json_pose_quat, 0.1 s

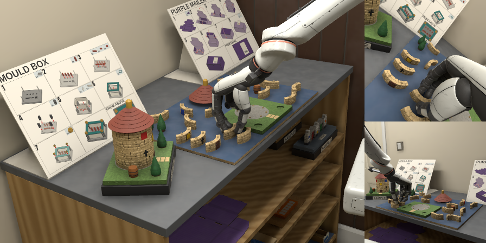R 522 52 38, 0 0 -100, 98 -21 0, 17, tips 22 48 177, 34 85 179, 9 87 178, -14 58 94, -30 56 85. Base. Camera 31 1316 708, 41 -80 -43, -90 -43 -6
{"arm": {"position": [0.522, 0.052, 0.038], "rotation": [0.000, 0.777, 0.629, -0.002], "gripper": 0.017, "thumb": [0.022, 0.048, 0.177], "index": [0.034, 0.085, 0.179], "middle": [0.009, 0.087, 0.178], "ring": [-0.014, 0.058, 0.094], "little": [-0.030, 0.056, 0.085]}, "base": [0.000, 0.000, 0.000]}

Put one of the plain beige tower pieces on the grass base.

{"arm": {"position": [0.522, 0.052, 0.034], "rotation": [0.001, 0.777, 0.629, -0.002], "gripper": 0.000, "thumb": [0.022, 0.054, 0.177], "index": [0.034, 0.078, 0.179], "middle": [0.009, 0.082, 0.178], "ring": [-0.014, 0.057, 0.094]}}
